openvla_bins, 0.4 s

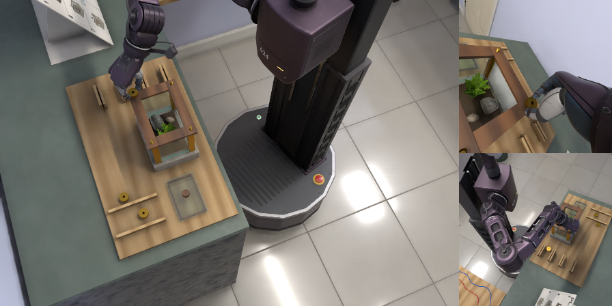R -241 -151 1188, -2 41 91, -66 68 -33, 11, tips 13 22 104, 13 53 106, 5 38 53, -9 35 47, -18 35 43. Base. Camera 2066, 2 -42 -91

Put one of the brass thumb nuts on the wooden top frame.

128 129 130 127 132 135 0 127 124 129 128 133 130 128 128 129 128 128 129 128 128 129 128 128 128
